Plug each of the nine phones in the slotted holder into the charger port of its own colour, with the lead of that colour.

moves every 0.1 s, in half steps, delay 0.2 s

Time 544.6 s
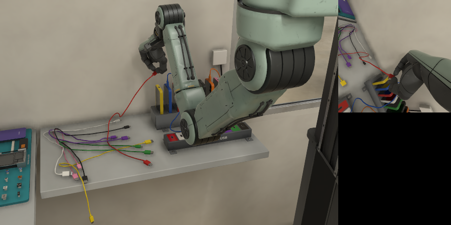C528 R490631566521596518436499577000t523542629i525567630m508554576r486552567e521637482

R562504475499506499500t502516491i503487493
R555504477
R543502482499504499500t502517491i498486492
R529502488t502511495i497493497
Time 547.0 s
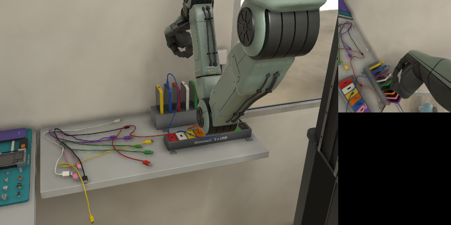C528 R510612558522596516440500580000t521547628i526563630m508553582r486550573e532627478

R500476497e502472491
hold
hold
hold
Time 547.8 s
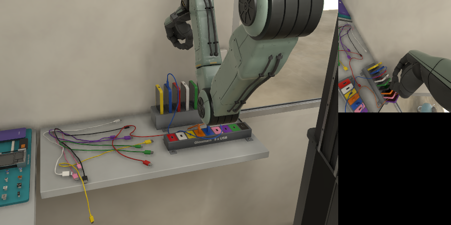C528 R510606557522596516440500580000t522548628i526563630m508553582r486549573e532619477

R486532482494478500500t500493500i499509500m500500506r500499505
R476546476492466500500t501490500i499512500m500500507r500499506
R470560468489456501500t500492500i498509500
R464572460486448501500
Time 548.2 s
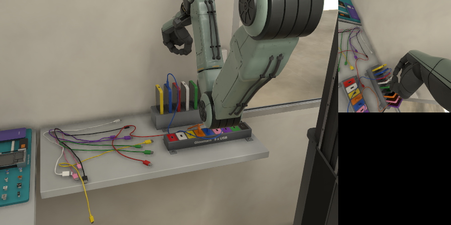C528 R507612554520597516430503571000t522544629i525568630m508552586r486549576e533620475

R460580454485444502500t500499500
R457584451485440502500i500499500
R455588452486438504500t500501500i500499500
R453590450488438505500
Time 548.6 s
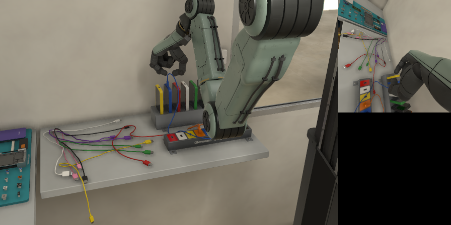C528 R499628545514598513408508537007t522538628i524575630m508553589r486548579e535625469

R453590448489438503500
R453592448490438502500
R452592446492438503500
R453590445490440505500
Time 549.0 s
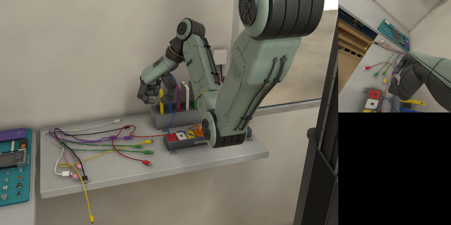C528 R488648534507599509401508489005t522539628i524574630m508553589r486548579e535628464

R457584451487442499500
R464576460486446498500
R470564468484456497500
R479554476486464495500
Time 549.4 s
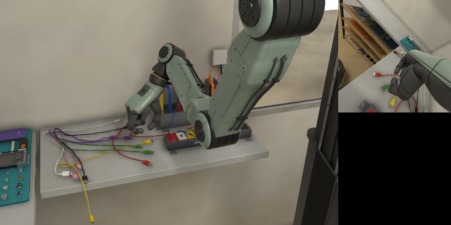C528 R478668522504600502416505445005t522539628i524574630m508553589r486548579e530627463

R486540485488474495500
R494528492491486495500
R498518496496494496500
R500512500
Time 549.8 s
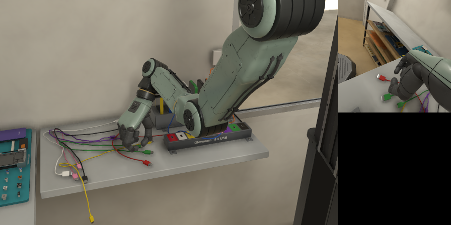C528 R474680517508599493433500426005t522539628i524574630m508553589r486548579e523622469

R500506500
hold
hold
R501514501
R503528500500502500500
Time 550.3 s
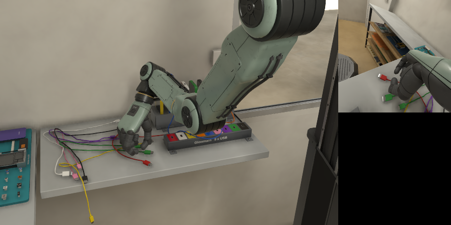C528 R474682517509599492434500425005t522539628i524574630m508553589r486548579e522621470

R504536498500504500500
R505540497
R505532497
R501518499
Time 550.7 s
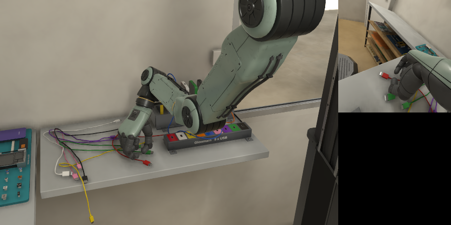C528 R474687517509599492433500426005t522539628i524574630m508553589r486548579e522621471

R500508500
hold
hold
R500504500499500501500i500498500
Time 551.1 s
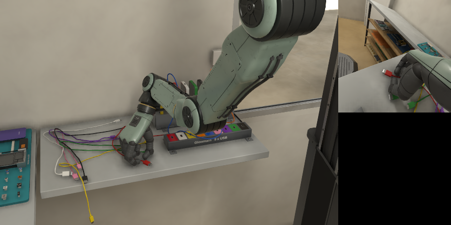C528 R475692516509599492432501426005t523539628i524574630m508553589r486548579e522621471

Rt500504500i501495500
hold
Ri500495500
Rt499503500i500496500
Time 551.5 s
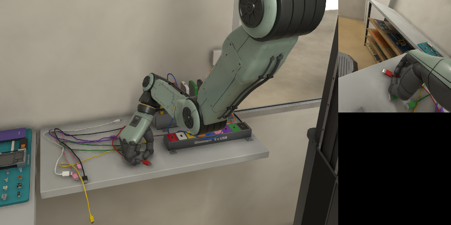C528 R475692516509599493432501426003t523540628i524572631m508553589r486548579e522621470

Ri500496501
Rt500503501i501496501
Rt500503501i500496501
Rt500504500i500496500
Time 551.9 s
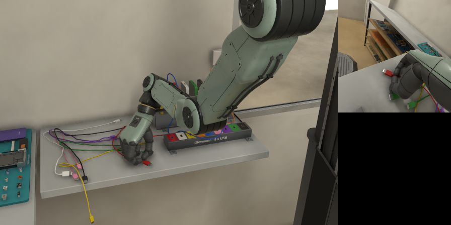C528 R475692516509599492432500426000t522544628i525567630m508553589r486548579e522621470

Rt500504500i500495499
Rt500504500i501495499
Rt500505497i501495497
Rt502517490i503484489m500500497r500501497
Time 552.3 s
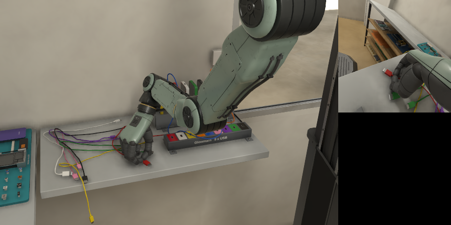C528 R475692516509599492432500426000t522547629i525564631m508553589r486548579e522621471

Rt504527481i506475480m500499496r500500496
Rt505530478i507473477
Rt505529479m500500496r500500497
Rm500500496r500500497
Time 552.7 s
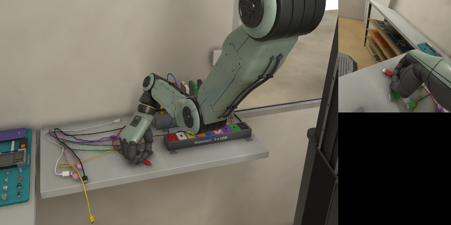C528 R475692517509599492432500426000t523548629i526563631m508553587r486549577e522621471

Ri507473478m500500496r500501497
Rm500500496r500501497
Rm500500496r500501497
Rm500500496r500501497
